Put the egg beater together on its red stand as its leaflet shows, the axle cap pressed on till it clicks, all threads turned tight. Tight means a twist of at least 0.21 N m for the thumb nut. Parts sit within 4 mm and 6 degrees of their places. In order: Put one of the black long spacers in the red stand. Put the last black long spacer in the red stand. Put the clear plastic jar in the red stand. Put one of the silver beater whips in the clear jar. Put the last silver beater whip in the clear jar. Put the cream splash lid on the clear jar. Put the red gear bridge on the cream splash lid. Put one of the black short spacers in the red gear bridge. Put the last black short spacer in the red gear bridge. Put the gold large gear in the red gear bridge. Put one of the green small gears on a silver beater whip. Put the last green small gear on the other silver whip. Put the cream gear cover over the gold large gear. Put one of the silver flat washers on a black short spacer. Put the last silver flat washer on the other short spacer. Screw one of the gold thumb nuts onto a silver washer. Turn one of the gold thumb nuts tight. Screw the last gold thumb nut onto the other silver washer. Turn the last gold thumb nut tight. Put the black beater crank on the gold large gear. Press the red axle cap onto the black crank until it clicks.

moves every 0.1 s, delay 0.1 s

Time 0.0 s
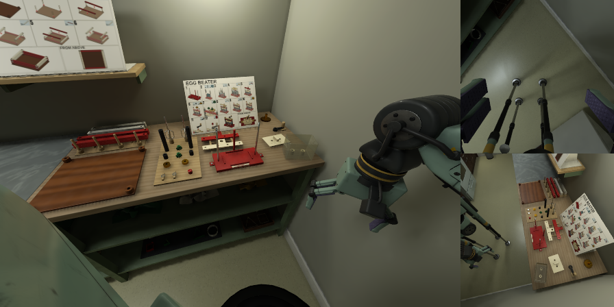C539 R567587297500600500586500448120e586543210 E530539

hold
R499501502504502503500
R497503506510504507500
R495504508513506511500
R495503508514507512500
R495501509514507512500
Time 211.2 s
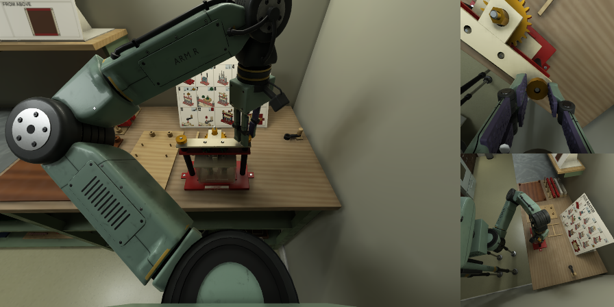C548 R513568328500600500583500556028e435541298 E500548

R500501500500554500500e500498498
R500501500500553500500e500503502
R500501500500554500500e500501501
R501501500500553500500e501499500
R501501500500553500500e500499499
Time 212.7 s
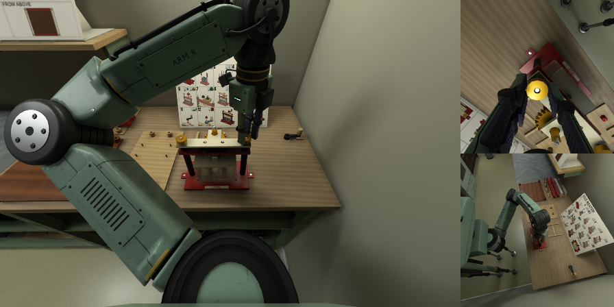C548 R513568328500600500426501433028e435542297 E500548

R501501500500554500500e501499500
R500501500500555500500e501500501
R500501500500553500500e500498499
R501501500500554500500e502503504
R501501500500554500500e502508507
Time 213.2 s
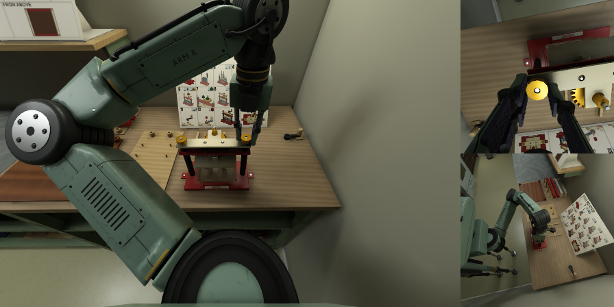C548 R513569328501600500404500527028e435542297 E500548

R501501500500554500500e503512511
R500501500500551500500e504518516
R500501500500532500500
hold
hold
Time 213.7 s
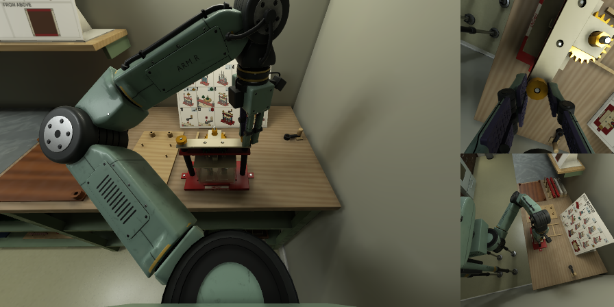C548 R513569328500600500459500591028e436548303 E500548

R500501500500500500500
hold
R500501500500498500510
R500501500500491500507
R500500500500482500500e498489491
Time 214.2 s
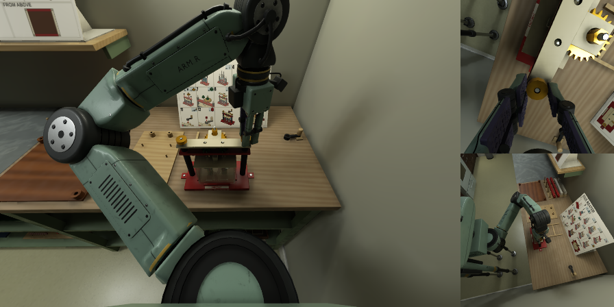C548 R513569328500600500460500592029e436549303 E500548

R500499500500467500500
R500499500500454500500e496473477
R499500500500447500500e497468472
R499500500500447500500
R500500500500446500500e500483484
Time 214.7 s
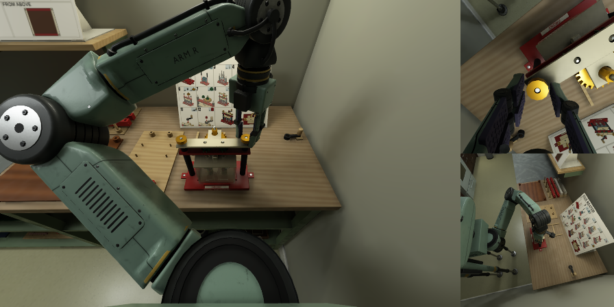C548 R513569328500600500413500549035e435537294 E500548

R500500500500446500500e500494494
R500500500500447500500e499499498
R500499500501447500500e499502501
R500500500501446500500e499500499
R500500500500446500500e499501500
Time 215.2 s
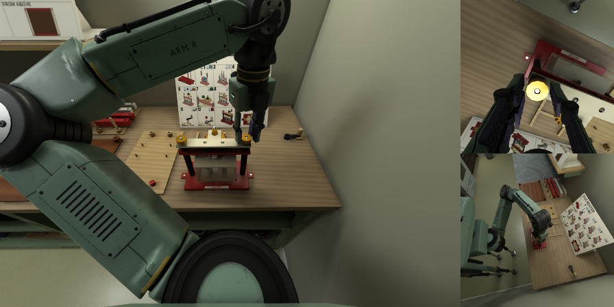C548 R513569328500600500412500453035e435533290 E500548

R500500500500447500500e500500500
R500500500500447500500e499501500
R500500500500446500500e500499499
R500500500500446500500e500501501
R500500500500447500500e500499499
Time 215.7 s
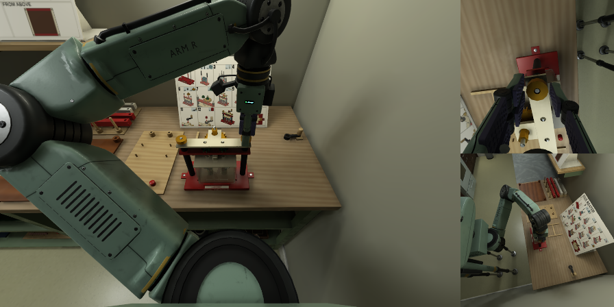C548 R513569328500600500493500400035e435533290 E500548

R500500500500446500500e500501501
R500500500500446500500e500500500
R501500500500447500500e500501501
R501500500500447500500e500502502
R500500500500446500500e499502501
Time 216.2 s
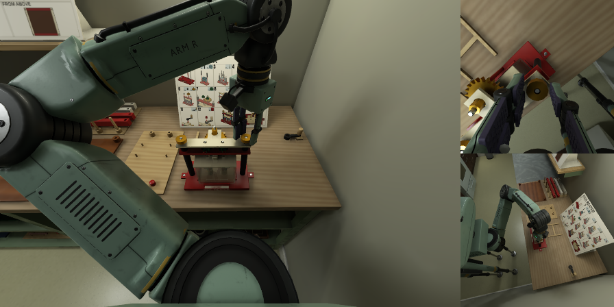C548 R513568328499600500579500439035e435532290 E500548

R500500500500447500500e500497498
R500500500500446500500e500499499
R500500500500447500500e500500500
R500500500500447500500e499501501
R500500500500445500500e499502502
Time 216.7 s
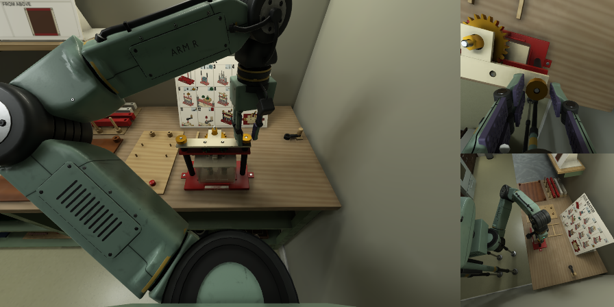C548 R513568328500600500594500533035e435532290 E500548

R501500500500446500500e499502501
R500500501500446500500e501495495
R500500501500447500500e501493493
R500500500500446500500e502487488
R500500500500449500500
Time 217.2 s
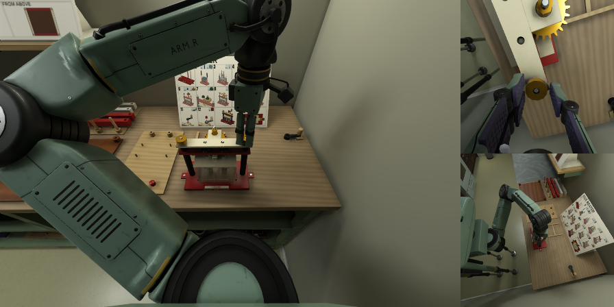C548 R513568328500600500523500597035e436531289 E500548

R500500500500468500500
R500500499500488500500
hold
hold
R500500500501508500481
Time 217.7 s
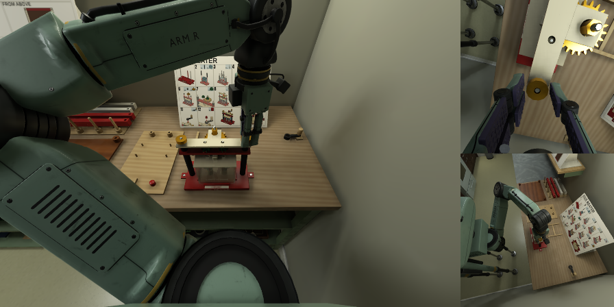C548 R513569328500600499474501597035e437525283 E500548

R500500500500518500500
R500500500500533500500
R501500500500546500500
R501500499500552500500
R501500499500553500500e500530526
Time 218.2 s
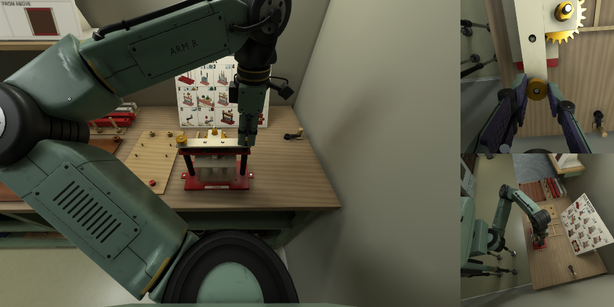C548 R513569328500600500520500598028e435533290 E500548

R500500499499555500500e501518516
R500500499499554500500e500506505
R500500499500554500500e500499499
R500500499500554500500e500500500
R500500499500553500500e500503502
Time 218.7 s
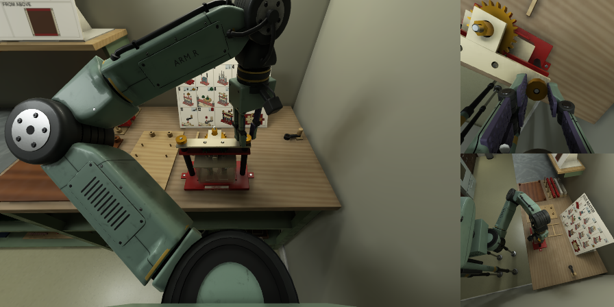C548 R513569328500600500593500536027e435541297 E500548

R500500500500554500500e500501501
R500500500500553500500e500500500
R500500500500554500500e500497498
R500500500500554500500e500499499
R500500500500553500500e501502502
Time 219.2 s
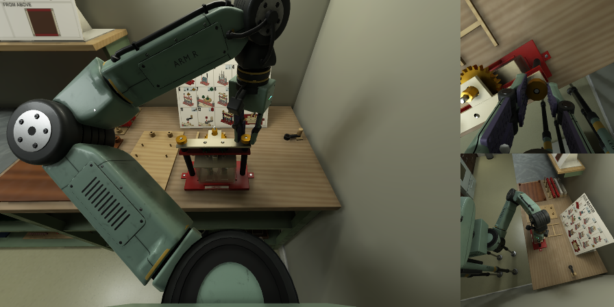C548 R513569327500600500581500441027e435542297 E500548

R500500500500553500500e501501501
R500500501500554500500e500497498
R500500501500553500500e500497498
R500500501500553500500e500502502
R500500501500553500500e500501501
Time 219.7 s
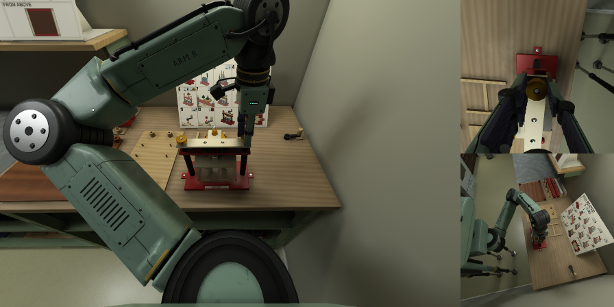C548 R513569328500600500495500400027e435542297 E500548

R500500501500554500500e501499500
R500500501500553500500e500499499
R501500501500553500500e501500501
R501500501500554500500e501502503
R501500501500553500500e500500501
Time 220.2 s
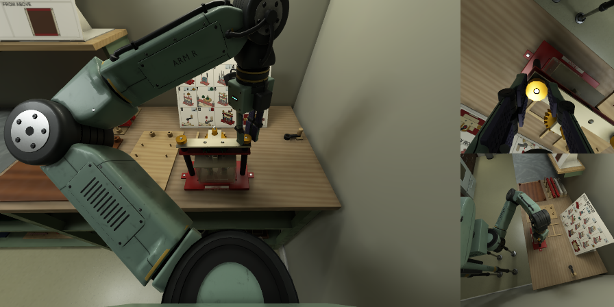C548 R513569328500600500413500450027e435542297 E500548

R501500501500554500500e500499500
R501500501500554500500e500499499
R501500501500554500500e500500500
R501500500500553500500e501506506
R501500500500554500500e503518516
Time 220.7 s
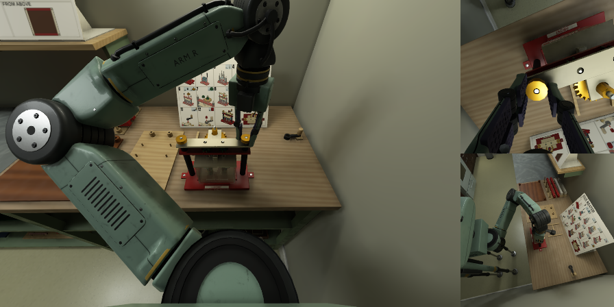C548 R513569328500600500411500546027e435542297 E500548

R501500500500551500500e503512511
R501500500500532500500e500503502
hold
hold
R501500500500500500500
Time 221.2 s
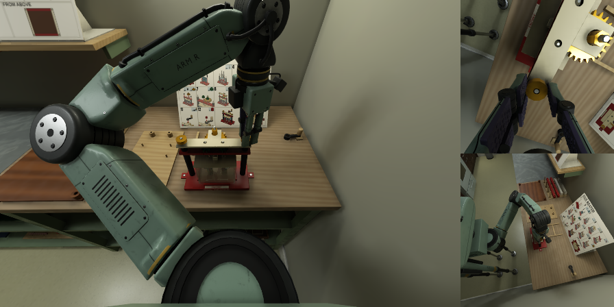C548 R513569328500600500459500591027e436546301 E500548

R501500500500499500510
R501500500500492500508
R500500500500483500500e498490491
R500500500500467500500e496480482
R500499500500454500500e497473476
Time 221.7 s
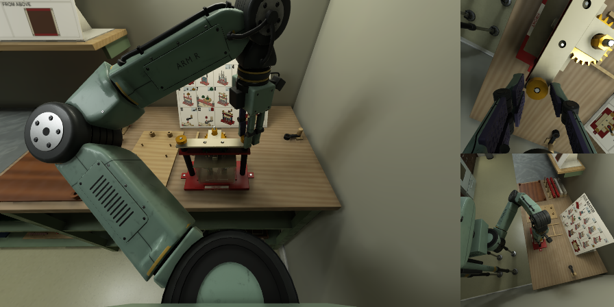C548 R513569328500600500449500586036e436544299 E500548

R499499500500448500500e499470473
R499500500500446499500e499482482
R500500500500447499500e499494493
R500500500500446500500e499501500
R500500500500446500500e500499499
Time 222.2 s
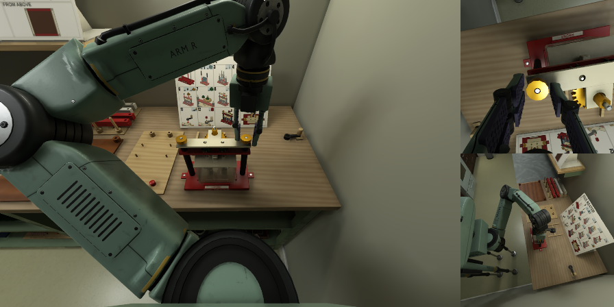C548 R513569328501600500400501509036e435533290 E500548

R500500500500446500500e499501500
R499500499500447500500e500500500
R500500500500447500500e500500500
R500500500500446500500e501499499
R500500500500447500500e501501502
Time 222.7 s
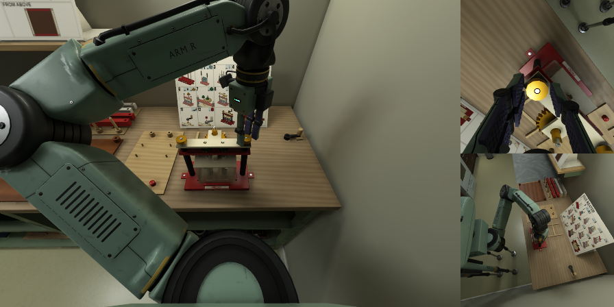C548 R513569328501600500439500421036e435533289 E500548

R500500499500446500500e501499500
R500500499500447500500e501500501
R500500500500448500500e501500501
R500500500500446500500e501500502
R500500500499446500500e500502503
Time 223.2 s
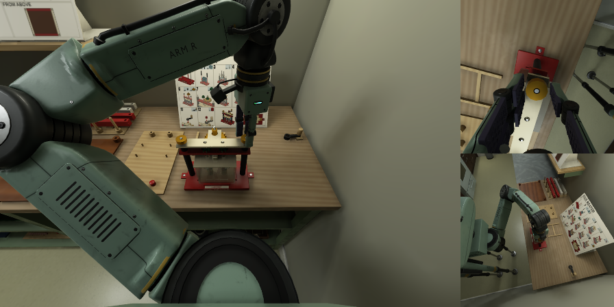C548 R513569328500600501533501406036e435533290 E500548

R501500500500446500500e501501502
R501500500500446500500e501497498
R500500500500446500500e500499499
R500500500500446500500e500500500
R500500500500447500500e500501500
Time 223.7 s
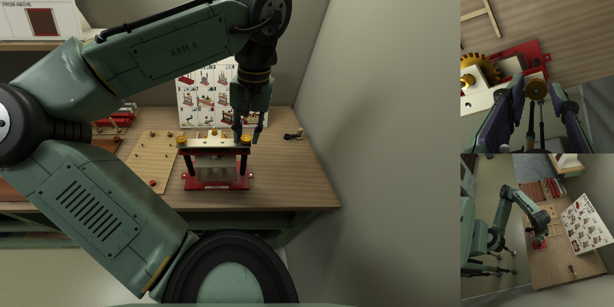C548 R513569328500600500597500478036e435533290 E500548

R500500500500446500500e500502502
R500500501500447500500e499502502
R500500501500446500500e500498498
R500500500500446500500e500499498
R500500500500446500500e500499499
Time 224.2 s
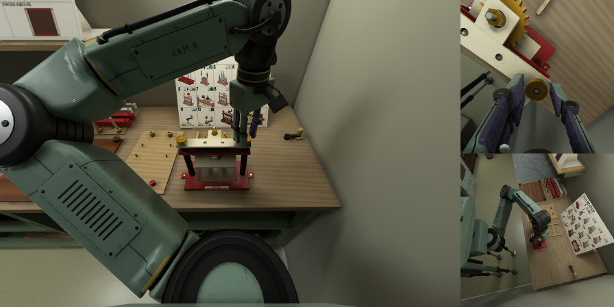C548 R513569328500600500572501569036e435532290 E500548

R500500500500445500500
R500500500500446500500e502487488
R500499500501451500500e502488489
R500500501500469500500
R500500500500488500500
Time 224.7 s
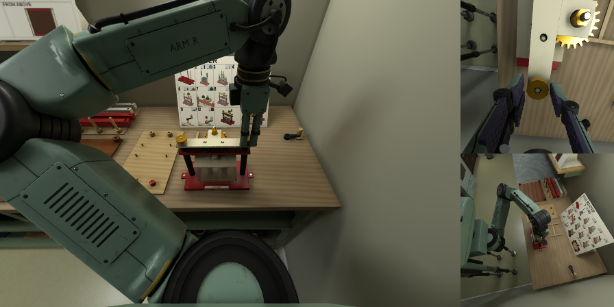C548 R513569328500600500482500598036e436528285 E500548

hold
hold
R500500500500509500480
R500500500500519500500
R500500500500533500500
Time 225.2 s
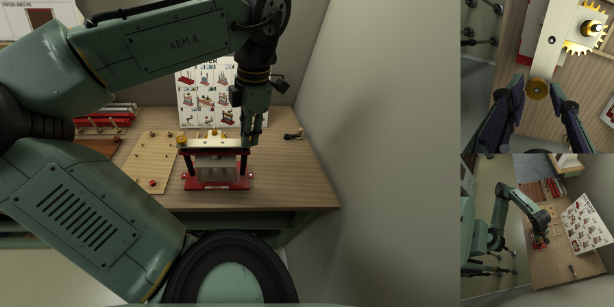C548 R513569328500600500476500597035e436527285 E500548

R500501500500546500500
R500501500500553500500
R500501500500554500500e501527523
R500501500500554500500e502515513
R500501500500554500500e500505504
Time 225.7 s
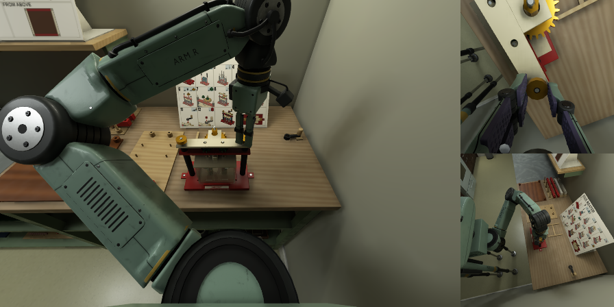C548 R513569328500600500555500584027e435541297 E500548

R500501500500554500500e500498498
R500501500500554500500e500498498
R500501500500553500500e500502501
R500501501500553500500e500500500
R500501501500554500500e501499500
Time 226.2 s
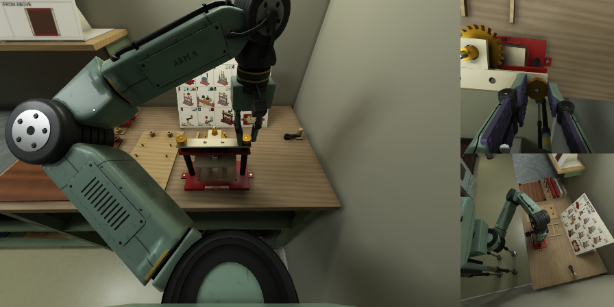C548 R513569327500600500600500499027e435542297 E500548

R500501501500554500500e501499500
R500501501500554500500e500500500
R500501501500554500500e500498498
R501501501500554500500e500500500
R501501501500554500500e500502502
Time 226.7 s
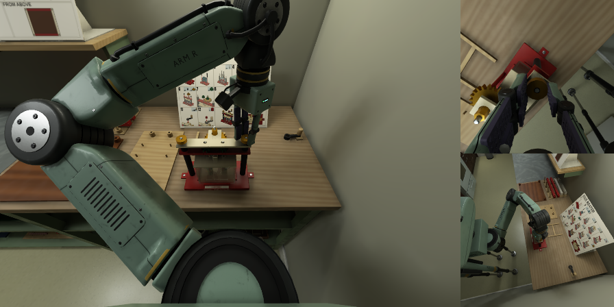C548 R513569328500600500553500415027e435542297 E500548

R501501501500554500500e500501501
R501501500500553500500e500498498
R501501500500554500500e500497498
R501501500500554500500e500502502
R501501500500554500500e500501501
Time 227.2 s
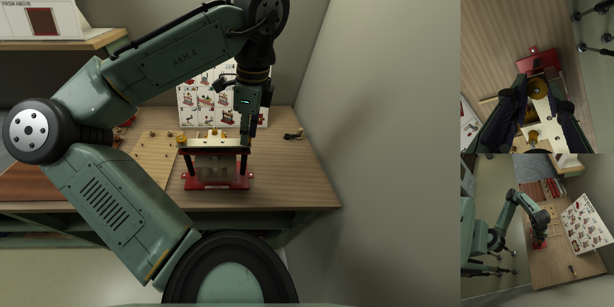C548 R513569328500600500457500410027e435541297 E500548

R501501500500555500500e500500500
R501501500500555500500e500499499
R501501500500555500500e499501500
R501501500500554500500e500503503
R501501500500554500500e500501501
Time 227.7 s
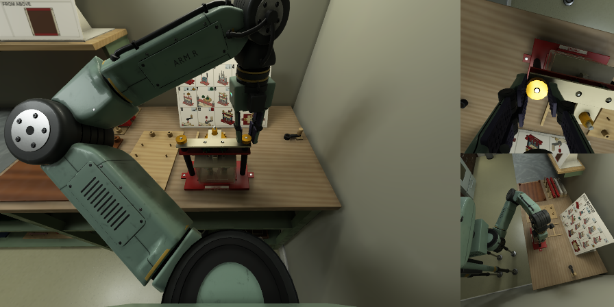C548 R513569328500600500401500488027e435542297 E500548

R501501500500554500500e500500500
R501501500500553500500e501512509
R500501500500554500500e502512510
R500501500500550500500e502513510
R500501500500532500500
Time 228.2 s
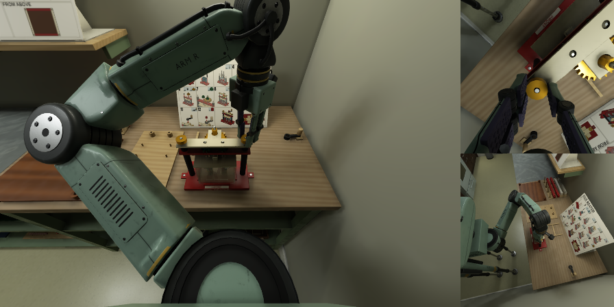C548 R513569328500600500436500577027e436545300 E500548

R500501500500511500500
hold
hold
R500501500500492500510
R500501500500482500508e498488490
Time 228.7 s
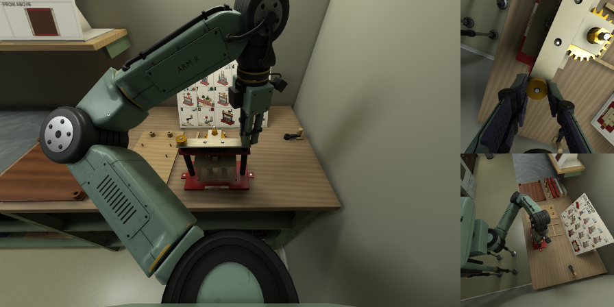C548 R513569328500600500461500592027e436548303 E500548

R500501500500467500500
R500499500500455500500e497473478
R500499500500450500500e498469474
R499500500500449500500
R499500500500449499500e499485485
